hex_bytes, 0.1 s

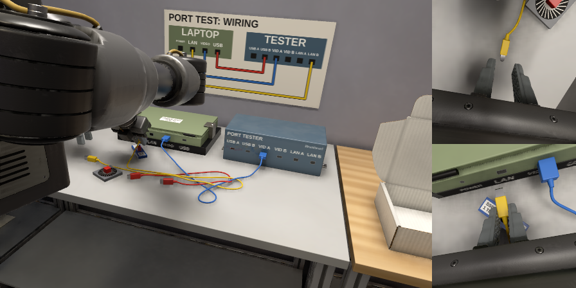R -220 431 928, 17 80 58, 96 0 -28, 14. L -371 401 859, 10 100 -2, -25 0 -97, 26. Base. Camera 476, 2 42 91, 100 -6 0

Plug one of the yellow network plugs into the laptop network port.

833820822800800800FFF800800800800800800C40800800800
